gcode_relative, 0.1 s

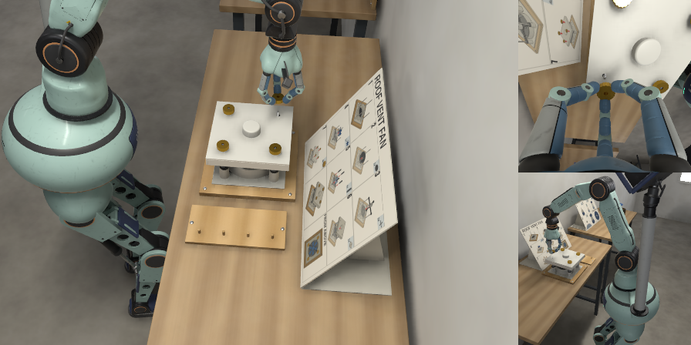R 431 -161 175, -1 0 -100, -81 59 0, 21, tips 0 -17 146, 17 10 146, -16 10 146. Base. Camera 160 -1111 1071, 15 62 -77, 98 -22 1

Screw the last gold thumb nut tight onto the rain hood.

G91 G1 X0.0 Y0.0 Z0.0 A0.0 B0.0 C0.0 S6.1
